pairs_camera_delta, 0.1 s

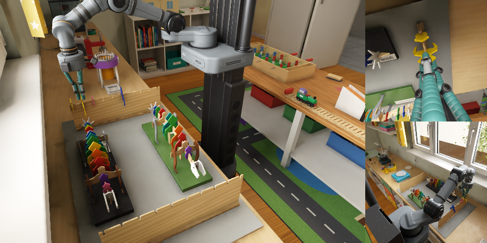R -457 -114 1123, 1 83 55, -83 -30 46, 8. Base. Camera 710, 0 -83 -56

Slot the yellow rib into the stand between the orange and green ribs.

position x=+0 y=-3 z=-2 grip=-8 | base forward=+0 left=+0 turn_left=+0.0
